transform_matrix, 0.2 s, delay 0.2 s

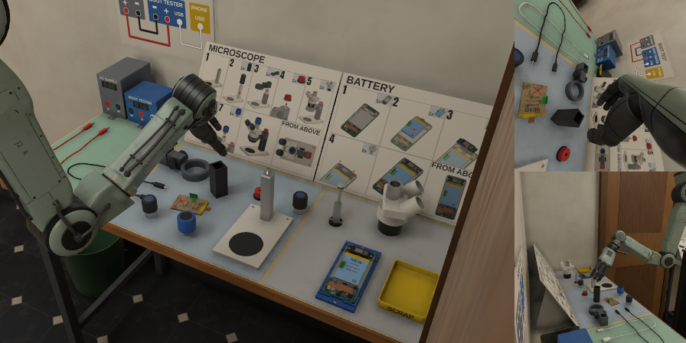R 592 42 159, 47 -18 -87, 34 94 -1, 57, tips 20 18 148, 27 94 150, 5 94 150, -16 95 145. Base. Camera -184 -715 863, 63 50 -59, 63 -77 1
matrix: -0.818 0.336 0.467 0.592 0.287 0.942 -0.176 0.042 -0.499 -0.010 -0.867 0.159; gripper: 0.057; thumb: 0.020 0.018 0.148; index: 0.027 0.094 0.150; middle: 0.005 0.094 0.150; ring: -0.016 0.095 0.145
base: 0.000 0.000 0.000

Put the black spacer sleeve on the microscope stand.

matrix: -0.818 0.336 0.466 0.591 0.289 0.942 -0.173 0.043 -0.497 -0.007 -0.868 0.152; gripper: 0.056; thumb: 0.020 0.020 0.148; middle: 0.005 0.092 0.150; ring: -0.016 0.093 0.145
